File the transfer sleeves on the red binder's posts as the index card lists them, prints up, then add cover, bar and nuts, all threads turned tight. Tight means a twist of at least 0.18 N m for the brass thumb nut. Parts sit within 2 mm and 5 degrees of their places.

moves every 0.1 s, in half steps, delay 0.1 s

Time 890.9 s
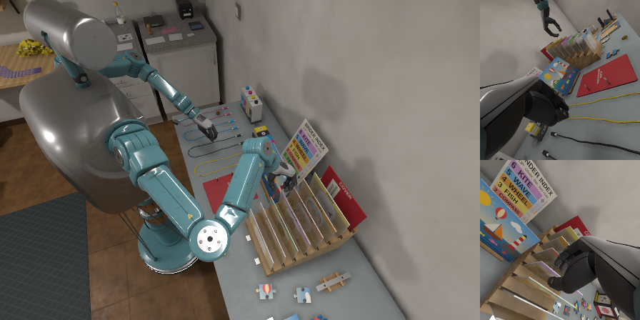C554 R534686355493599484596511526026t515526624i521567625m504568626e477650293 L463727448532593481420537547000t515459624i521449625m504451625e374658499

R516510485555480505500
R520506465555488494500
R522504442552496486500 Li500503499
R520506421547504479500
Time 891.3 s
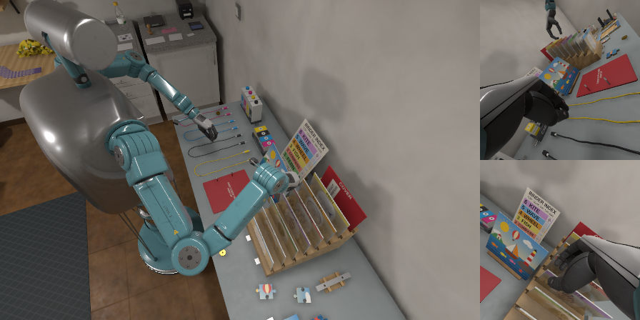C554 R537687352492597523592498540026t515526624i521567625m504568626e462668292 L463727448532593481420537547000t515459624i521449625m504451625e374658499

R516508406540512474500e413556507
R509510399530518472500e420544508
R501512400522520475500e430534510 Li499503499
R497514411515520481500e442528511
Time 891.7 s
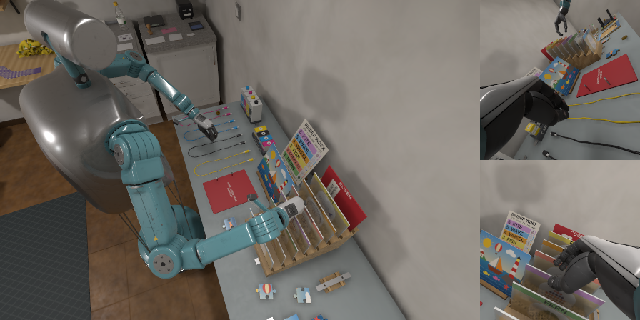C554 R541688333512587548592472527026t515526624i521567625m504568626e445679294 L463727448532593481420537547000t515459624i522449625m504451625e374658499

R495512429509518484500e456518509
R496508454504512491500
R498504479
hold
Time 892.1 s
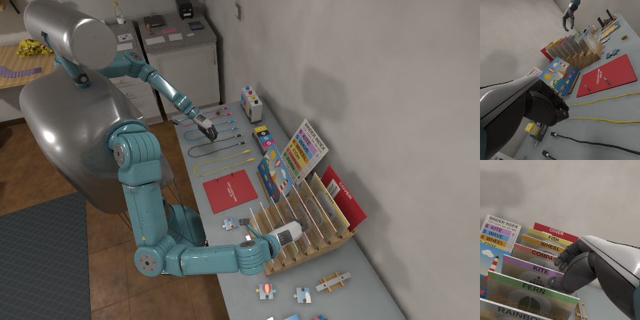C554 R540690320526582551591462515026t515526624i521567625m504568626e438681296 L463727448532593481420537547000t515459624i521449625m504451625e374658499

R500500500500500500500
hold
hold
R498530504t500503500i500497500m500495499
R498558505t500504500i500496500
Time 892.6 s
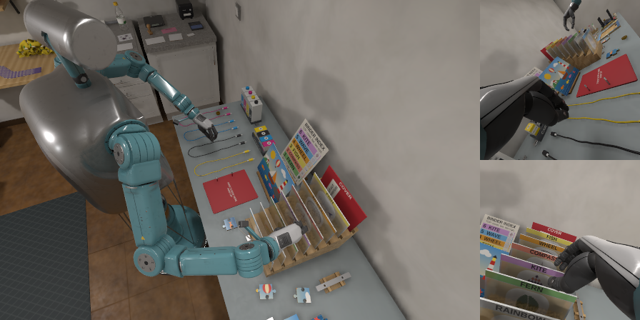C554 R540692320526582551591462515025t515527624i521566625m504567625e438682296 L463727448532593481420537547000t515459624i521449625m504451625e374658499

R498570504t500504500i500496500m500495500
R501566503498500499500t500504500i500495500m500496500
R500554500t500503500i500496500m500496500 Li500502499
R500536500t500503500i500495500m500495500
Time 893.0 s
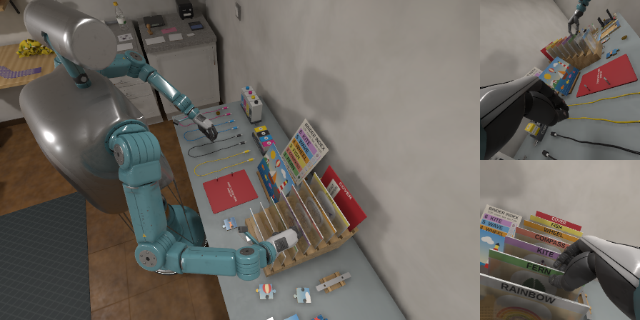C554 R540706321526582551591462516014t515532624i521560625m504560625e437686301 L463727448532593481420537547000t515459624i521449625m504451625e374658499

R500518500t500503500i500495500m500495500
Rt500504500i500495500m500495500
R500502500i500495500m500495500
Rt500504500i500495500m500495500
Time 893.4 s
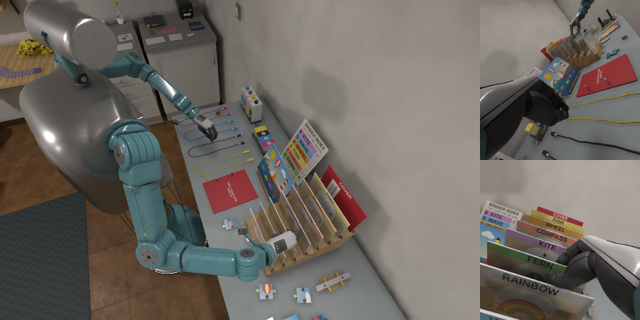C554 R540708321526582550591462516004t515536624i521555626m504555626e436686302 L463727448532593481420537547000t515459624i521449625m504451625e374658499

Rt500504500i500495500m500501500
Rt500504500i500499499m500501499
Rt500504499i499494498m500496499
R498492499498498504500t501515494i498485493m500492497
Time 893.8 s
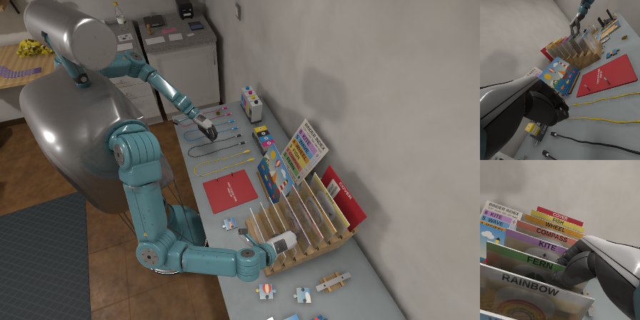C554 R541708321526582550591462516002t515537625i521555627m504554625e437686302 L464727448532593481420537547000t515459624i521449625m504451625e374658499

R498480499498496510500t503527487i498477489m501489495
R500462500495494515500t504531485i498477488m501490495
R501440498493490516500i499480489m501490495
R502434501492488518500m500490495 Li500503499
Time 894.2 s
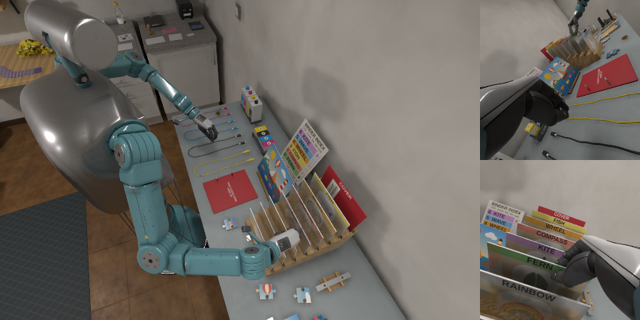C554 R540701321515586548594472521000t515539624i521550625m505552625e441681296 L463727447532593481420537547000t515459624i521449625m504451625e374658499

R503428503494490519500i498482490 Li499503499
R497414507496494514500
R487398509497496507500
R482390511499498506500
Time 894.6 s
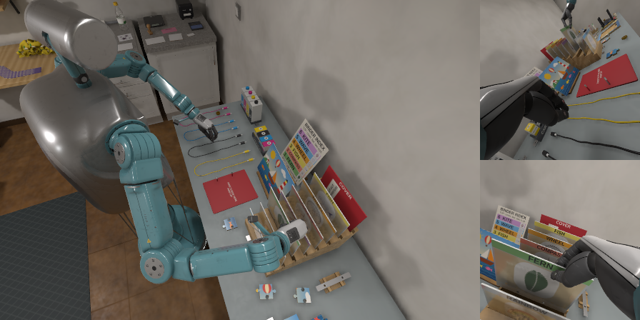C554 R539684322504589545595482527000t515539624i520551625m505551625e448671288 L464727448532593481420537547000t515459624i521449625m504451625e374658499

R481388513500500509500 Li500503499
R478404521503506512500
R472434529508514521500
R466472531512520527500
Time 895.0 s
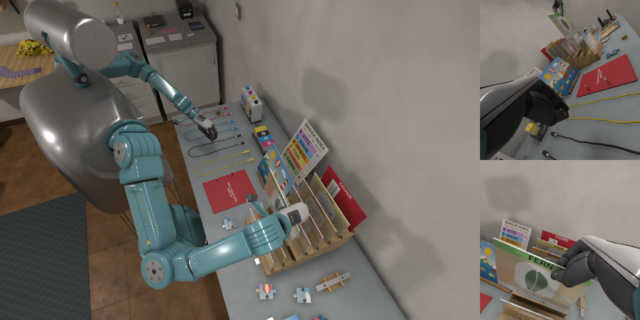C554 R534665326497588547597491522000t515539624i520551625m505551625e452664285 L464727448532593481420537547000t515459624i521449625m504451625e374658499

R469504530513524530500
R472526527514524528500
R472534527514524528500
R472536529513524530500
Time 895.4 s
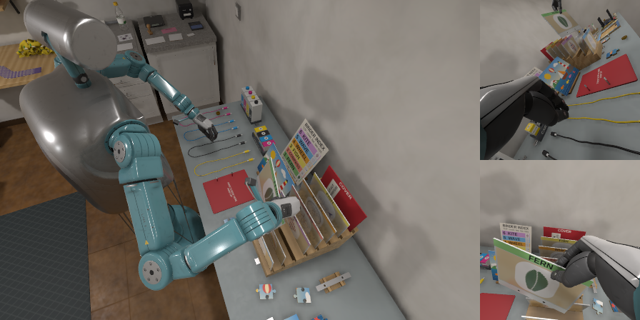C554 R527668333489582557599510505000t515539624i520551625m505551625e449665285 L464727448532593481420537547000t515459624i521449625m504451625e374658499

R472534529513524530500
R472534529514526528500
R470536528514526528500
R470536528513524530500
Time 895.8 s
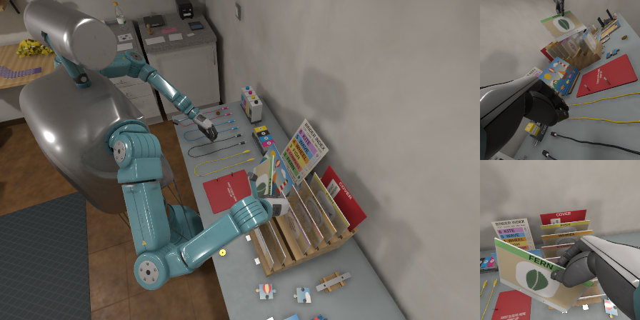C554 R521675339484573567594531489000t515539624i520551625m505551625e445668285 L463727448532593481420537547000t515459624i521449625m504451625e374658499

R470538528511524529500
R467540529512524527500e475510502
R464544530514526528500
R464546530514526528500
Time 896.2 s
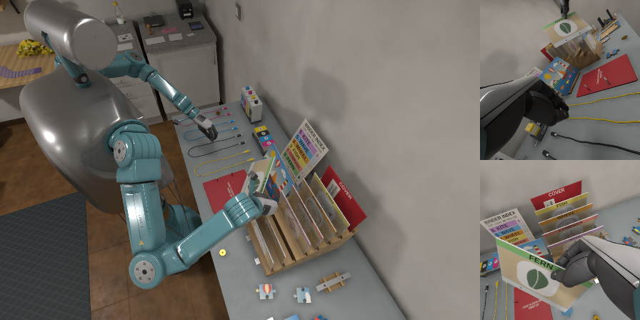C554 R514683346483563576583551476000t515539624i520551625m505551625e440670286 L463727448532593481420537547000t515459624i521449625m504451625e374658499

R464548532514524528500
R464550532511524529500
R461554533511524529500
R459556532514526528500
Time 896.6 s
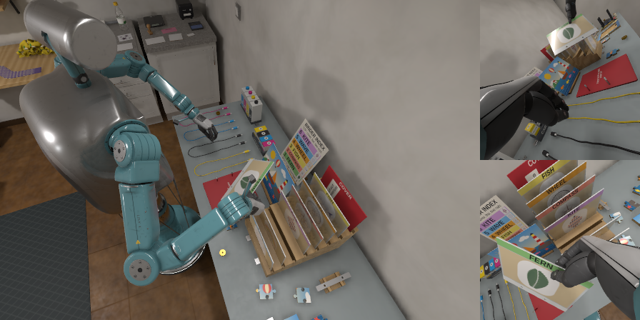C554 R506693353485553584565569468000t515539624i520551625m505551625e434675289 L463727448532593481420537547000t515459624i521449625m504451625e374658499

R457560533514526528500 Lt500498499
R456562535514524528500
R456564535512524527500
R454568534511524529500
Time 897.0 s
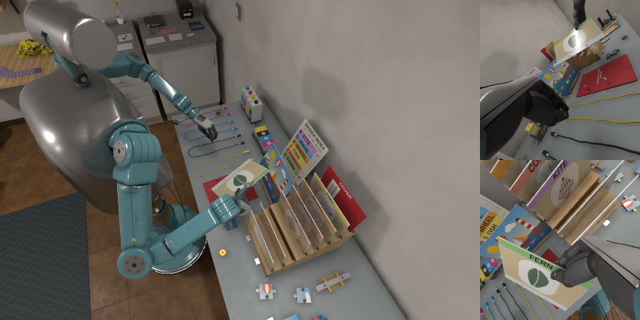C554 R497706360492541591543583466000t515539624i520551625m505551624e425681295 L463727448532593481420537547000t515460624i521449625m504451625e374658499

R451570535511524529500
R450572537514524528500
R450574539514526528500t505530485i499482491e448512532
R455576532511522525500e463500514
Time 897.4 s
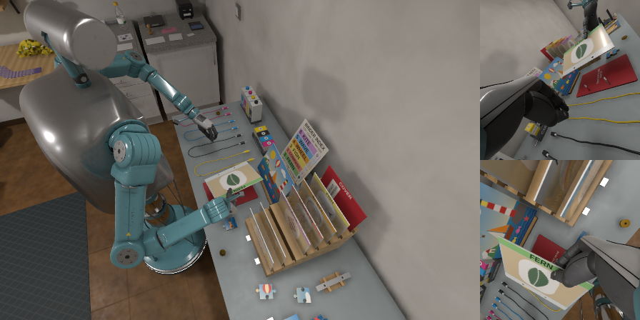C554 R487721369501532595519593469000t515539624i520551625m505551624e414685303 L463727448532593481420537547000t515460624i521449625m504451625e374658499

R468574523505514518500e484494497
R482558511502508510500e500494491
R494530504e501496492
R498510499
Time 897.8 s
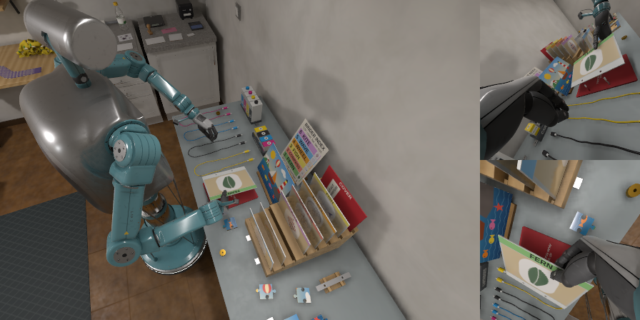C554 R483732372506529595508595470000t516539624i521551625m505551624e412684302 L464727447532593481420537547000t514460624i521449625m504451625e374658499

R501500498500500500500 Lt501497500
hold
Lt501496499
Lt501496499
R502502501503500499500 Lt501497499
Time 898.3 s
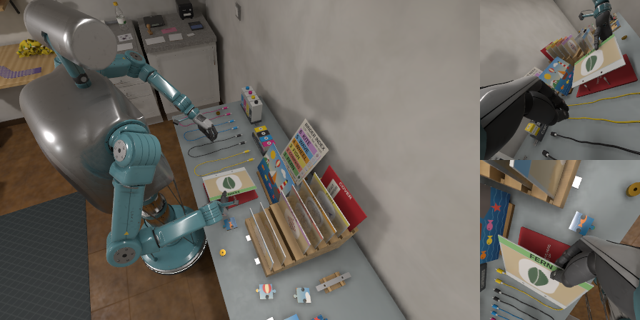C554 R483733372506529595508595470000t516539624i521551625m505551624e412684302 L463727448532593481420537547000t515459624i521449625m504451625e374658499

R505514502509496500500
R508526501514494498500
R511532500516494498500
R508530501514494498500
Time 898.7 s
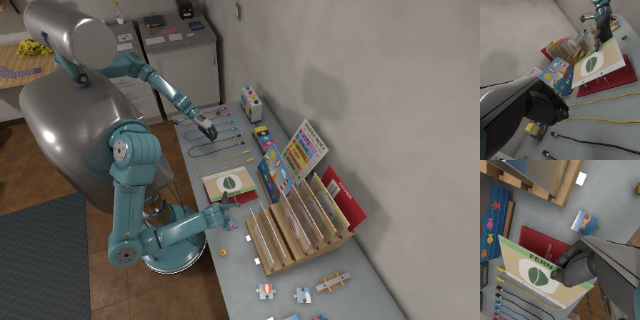C554 R484736372503523597510597477000t516539624i521551625m505551624e414686303 L463727448532593481420537547000t515459624i521449625m504451625e374658499

R504524500
R500520500
R499516502495500498500
R498512504491500496500
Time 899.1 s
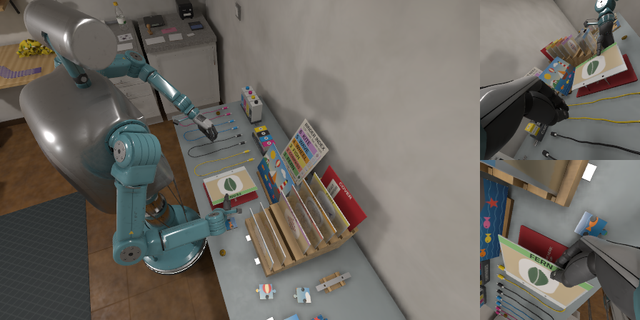C554 R485741372501518598511598482000t516539624i521551625m505551624e415687304 L463727448532593481420537547000t515459624i521449625m504451625e374658499

R499508502493500497500
hold
hold
R500500500
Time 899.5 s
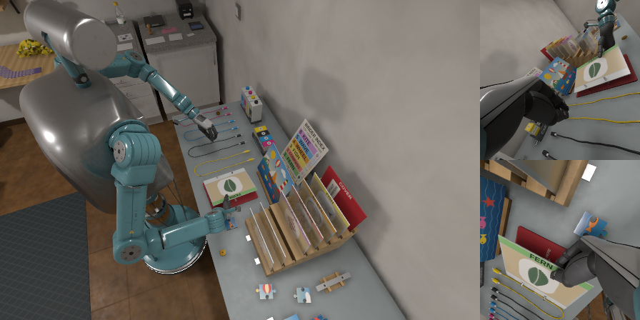C554 R484743372502522597513597478000t516539624i521551625m505551624e415687305 L463727448532593481420537547000t515459624i521449625m504451625e374658499

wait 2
Rt501516494i499491497m500496498
Rt501500500i500499500m500499500
Rt500499500i500501500m500501500
R500500500497500501500t500499500m500502500
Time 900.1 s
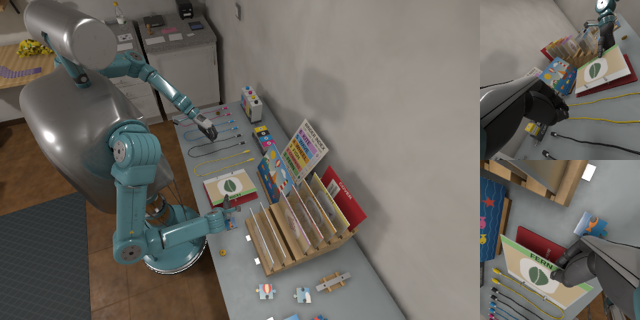C554 R485742372502522597513597478000t516537624i521552626m505551625e415687305 L463727448532593481420537547000t515459624i521449625m504451625e374658499

R501500503491502505500t500499499i500502499m500503499 Lt500498499
R501500507485504509500t500498500i500503500m500503500 Li500502500
R500500509479506512500t499492500i500511500m500510501
R500502509474508514500t499490500i500514500m500513501 Li500502499
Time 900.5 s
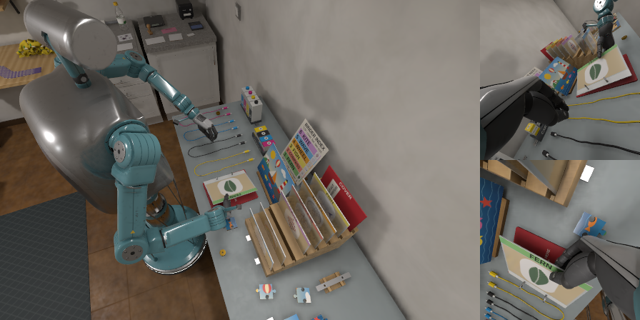C554 R485743373502530595508595470005t516535624i521555625m505555624e417688305 L463727448532593481420537547000t515459624i521449626m504451625e374658499

R500502509472508514500t499493500i500511500m500511500
R500504509471506511500m500509500 Lt501497499i500502499
R501510507471504507500m499506500
R501514507468500503500
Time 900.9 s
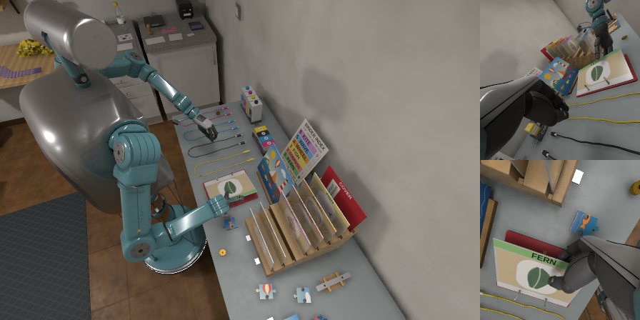C554 R485744375504549587498587451027t515527624i521567625m505569625e421691308 L463727448532593481420537547000t515459624i522449625m504451625e374658499

R501516507469500501500m500499500
R504514502471500500500m500497500
R511508481480500500500i500499500
R518498460488500501500m500498500
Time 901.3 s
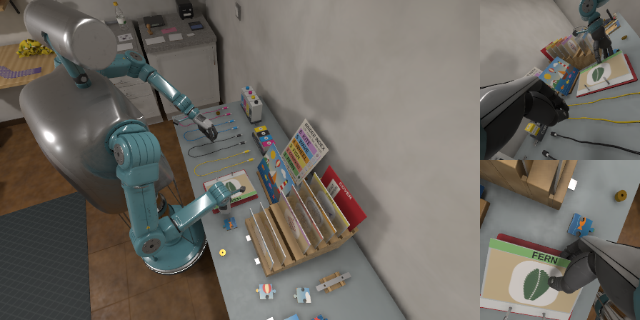C554 R486748375504566575498575434026t515526624i521568625m504568625e426693312 L463727448532593481420537547000t515459624i522449625m504451625e374658499

R519470458493498501500 Lt501497500i499503499
R517436468492496499500m500499500e522482470
R517408477492490490500e528478467
R522392479492484483500e534476465
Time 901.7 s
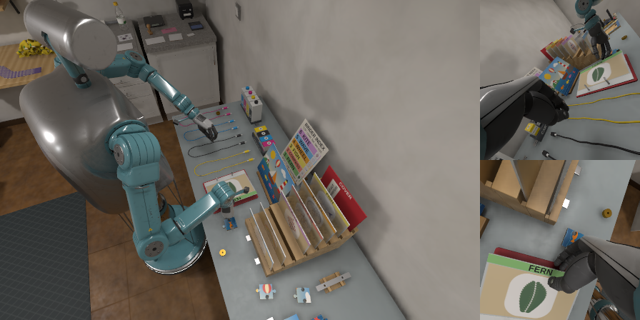C554 R489739367503571571500571429026t515526624i521567625m504567625e431689306 L464727448532593481420537547000t515459624i521449625m504451625e374657499

R528388477492478479500e541474464
R533388475493474477500e547468464
R538392473492470474500e555454452
R542398475492470474500e557440447 Lt501497499
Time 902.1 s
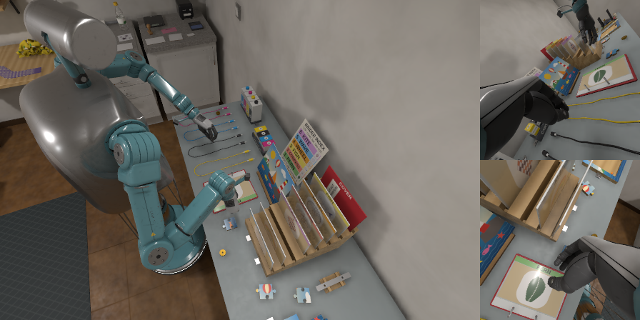C554 R495716361503574567522565427026t515526624i521567625m504567625e440682297 L463727448532593481420537547000t515459624i521449626m504451625e374658499

R544410476492470474500e548446458
R545420474491470472500e531458470
R546430475491470472500e520466476
R548436476491470472500
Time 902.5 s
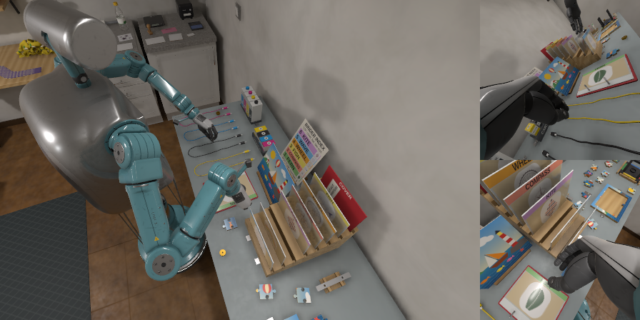C554 R505698356504578562549552431026t515526624i521567625m504567625e448673290 L463727447532593481420537547000t515459624i521449626m504451625e374658499

R549446474493470473500
R550456472493470473500
R552464473491470472500 Li500502499
R554468472491472472500e495498498
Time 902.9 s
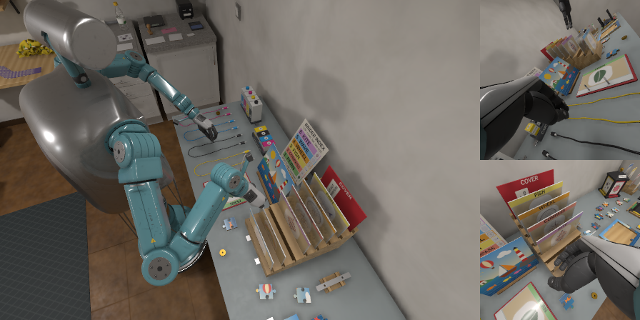C554 R515687350506581559573536442026t515526624i521567625m504567625e448668287 L463727448532593481420537547000t515459624i521449626m504451625e374657499

R556476473491472472500
R556482473491470472500
R556490473491470472500
R558494474491472472500
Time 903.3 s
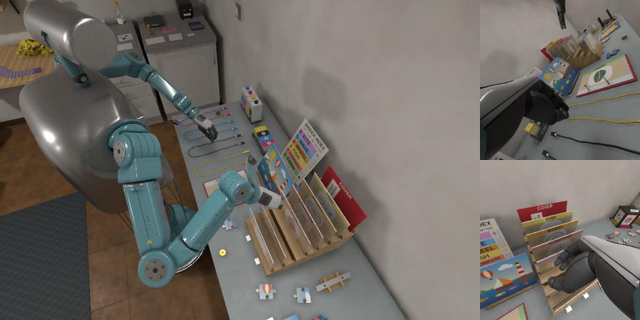C554 R527682344511583555589516458026t515526624i521567625m504567625e447668286 L463727448532593481420537547000t515459624i521449625m504451625e374657499

R558500474491472472500
R560502474491470472500 Li500503499
R560504474491470472500
R558504474491470472500
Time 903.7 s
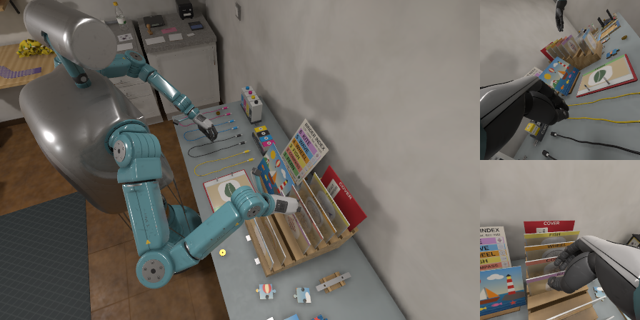C554 R540682339516584552597496478026t515526624i521567625m504567625e448667286 L463727448532593481420537547000t515459624i522449625m504451625e374657499

R558504474491470472500
R558504474491470472500
R560504474491472472500
R558508474493472473500
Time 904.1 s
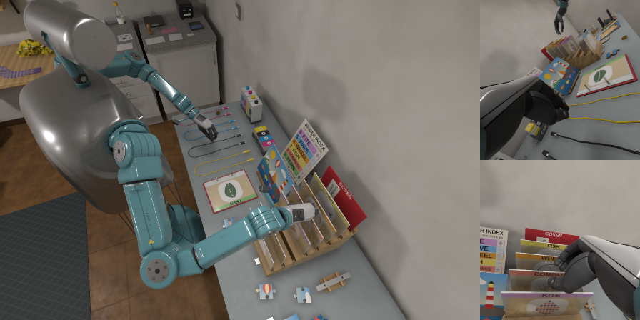C554 R552683333521584551597475500026t515526624i521567625m504567625e452664285 L463727448532593481420537547000t515459624i522449625m504451625e374657499

R547518478493478477500
R533530484495484482500
R516524494e509506509
R503514497
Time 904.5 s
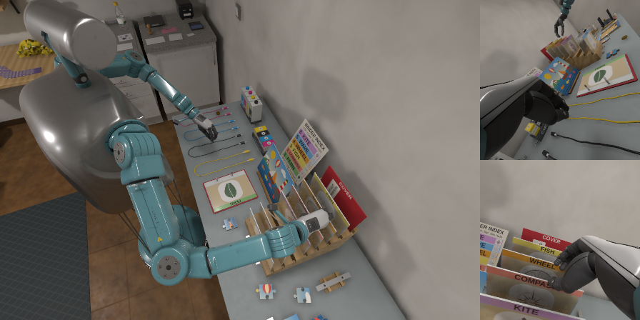C554 R561687329526582551591462515026t515526624i521567625m504567625e457665288 L463727448532593481420537547000t515459624i522449625m504451625e374657499

hold
hold
Li499503499
hold
hold
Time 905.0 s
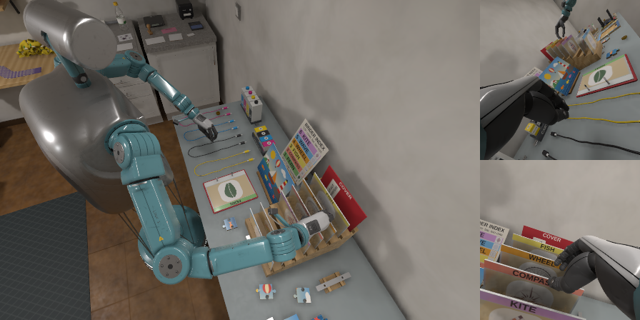C554 R562688329526582551591462515026t515526624i521567625m504567625e457665288 L463727448532593481420537547000t515459624i521449625m504451625e374657499

R498520499t500504500i500495500m500495500
R496540498
R496544498t500504500i500495500m500495500
R498538499t500504500i500495500m500495500
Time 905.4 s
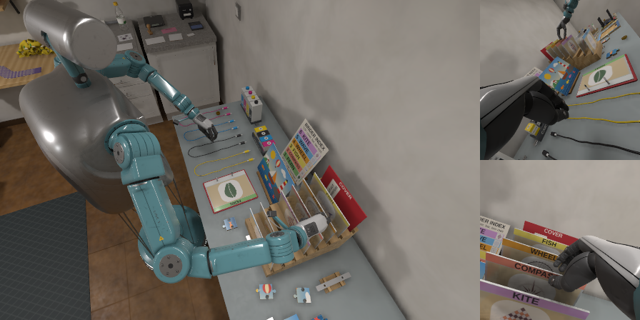C554 R561694328526582551591462515017t515530624i521562625m504562625e456668289 L463727448532593481420537547000t515459624i521449625m504451625e374657499

R500528500t500504500i500495500m500495500
R500516500t500504500i500495500m500495500
R500508500t500504500i500494500m500495500
Rt500504500i500494500m500495500
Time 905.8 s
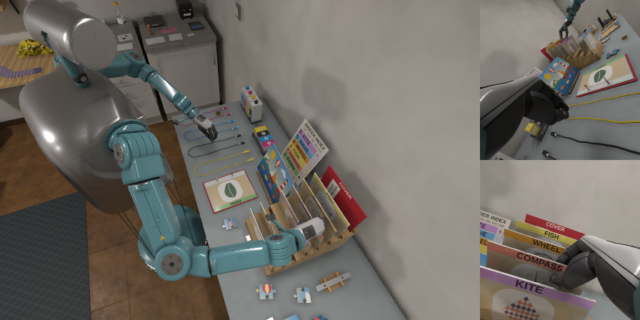C554 R561699328526582551591462515007t515535624i521556626m504556625e456670291 L463727448532593481420537547000t515459624i521449625m504451625e374657499

Rt500504500i500494500m500495500
Rt500504500m500496500
Rt500506498i499495498m500498499
Rt502518493i498487494m501496497
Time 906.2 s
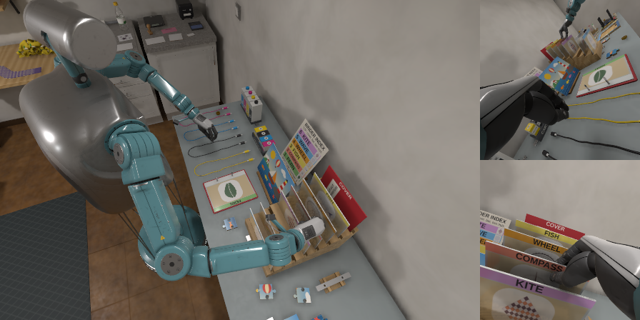C554 R561699328526582551591462515001t515536625i521552626m504552626e456670291 L463727448532593481420537547000t515459624i521449625m504451625e374657499

Rt504529486i498481490m501492495
R503492499499498502500t504531485i499481490m501491495 Lt500498499
R503476499497494507500i499480490m500490495
R504460502493492515500
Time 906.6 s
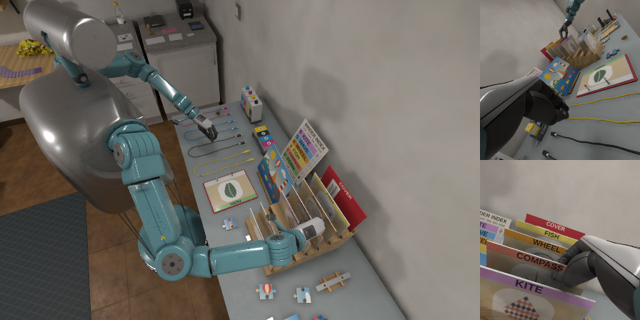C554 R561697328523583550592464517000t515539624i520551625m504552625e457668290 L463727448532593481420537547000t515459624i521449625m504451625e374657499

R504450502491490520500 Li500502499
R501440503493490521500
R496428505494490519500
R488414508493492515500
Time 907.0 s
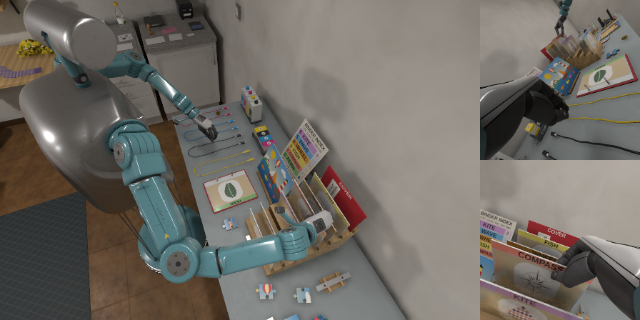C554 R561685329507588547594479526000t515539624i520551625m503551625e465657287 L464727448532593481420537547000t514459624i521449625m504451625e374657499

R480400511496496509500e511456485
R472392514499498506500e504464486
R467390516499500506500 Lt501497499
R459406517503506512500 Li500503499
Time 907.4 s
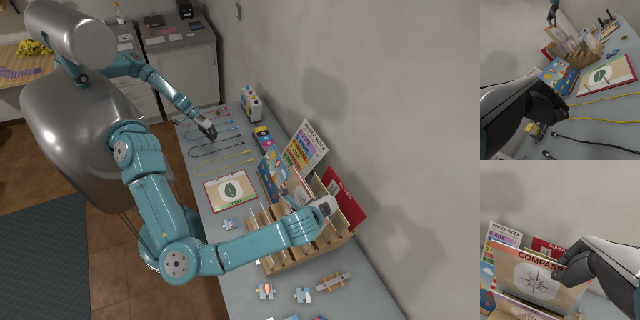C554 R555663331502589545595485528000t515539624i520551625m503551625e466649284 L463727448532593481420537547000t515459624i521449625m504451625e374658499

R451436522508512521500
R448474523512518527500
R452508520513522530500
R456530515513524530500 Li499503499
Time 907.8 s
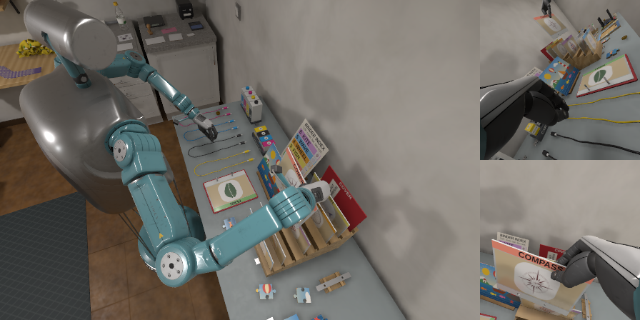C554 R544656336492585551599500515000t515539624i520551625m503551625e464649283 L463727448532593481420537547000t515459624i522449625m504451625e374658499

R458538516513524530500
R458542516513524530500
R457542518513524530500e470516493
R457544518515524529500e467512491
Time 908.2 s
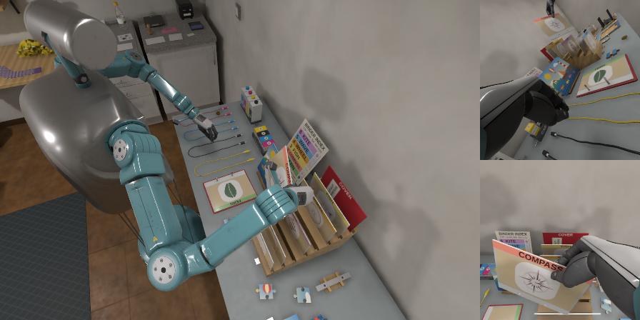C554 R535664340485578561598520498000t515539624i520551625m503551625e458653282 L463727448532593481420537547000t515459624i521449625m504451625e374658499

R456546520515524529500
R455548521513524530500
R454550523513524530500
R454554523513524530500
